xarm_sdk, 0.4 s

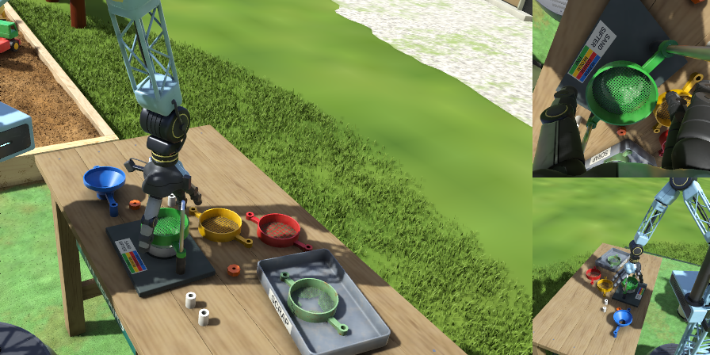R 394 405 852, 1 0 -100, -20 98 0, 152, tips 0 -90 177, 30 121 160, 0 90 178, -30 117 163. Base. Camera 1096 -392 1652, -41 75 -52, 83 54 12
arm.set_servo_cartesian([393.7, 405.4, 851.7, 180.0, 0.7, -168.2])
arm.set_gripper_position(850)
arm.move_thumb(0.0, -89.7, 177.3)
arm.move_index(30.3, 121.1, 160.3)
arm.move_middle(0.0, 90.4, 178.5)
arm.move_ring(-30.3, 117.1, 162.7)
base.move(0.0, 0.0, 0.0)

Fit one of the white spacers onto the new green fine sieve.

arm.set_servo_cartesian([393.8, 405.7, 860.5, 180.0, 0.7, -168.2])
arm.set_gripper_position(832)
arm.move_thumb(0.0, -85.8, 176.2)
arm.move_index(30.3, 124.1, 157.2)
arm.move_middle(0.0, 83.3, 178.3)
arm.move_ring(-30.3, 124.5, 156.8)
